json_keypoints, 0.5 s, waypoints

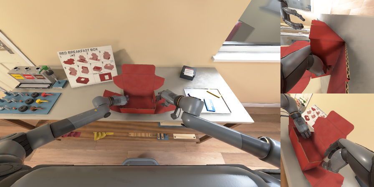R 469 -135 142, 24 17 -96, 81 50 29, 20, tips 17 29 123, 25 66 125, 6 66 124, -14 67 121. L 565 126 24, 71 -6 -71, 2 100 -6, 0, tips 14 -43 121, 24 -56 125, 6 -55 125, -13 -55 121. Base. Head 0 52. Camera 121 -1 669, 62 0 -79, 0 -100 0
{"right": {"points": [439.5, -154.7, 257.1, 452.5, -145.0, 136.6, 485.1, -124.7, 148.4], "thumb": [16.8, 29.3, 123.0], "index": [25.2, 65.9, 124.6], "middle": [5.6, 66.2, 124.3], "ring": [-14.3, 66.5, 120.5]}, "left": {"points": [479.8, 133.5, 109.0, 564.8, 136.1, 23.8, 564.4, 116.2, 25.0], "thumb": [14.0, -43.0, 121.5], "index": [24.3, -56.0, 124.9], "middle": [5.6, -55.3, 125.1], "ring": [-13.3, -55.5, 120.5]}, "base": [0.0, 0.0, 0.000], "head": [-0.002, 0.907]}

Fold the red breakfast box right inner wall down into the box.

{"right": {"points": [444.6, -287.1, 227.1, 474.0, -250.6, 115.6, 490.8, -231.0, 130.5], "thumb": [16.3, 31.2, 123.6], "index": [24.8, 62.8, 124.4], "middle": [5.6, 62.4, 124.8], "ring": [-14.1, 63.1, 120.5]}, "left": {"points": [481.7, 136.5, 95.7, 568.5, 139.6, 12.2, 568.0, 119.7, 13.4], "thumb": [22.9, -77.1, 102.2], "index": [22.0, -33.0, 113.5], "middle": [5.6, -40.8, 117.7], "ring": [-13.3, -51.6, 118.9]}, "head": [0.002, 0.907]}
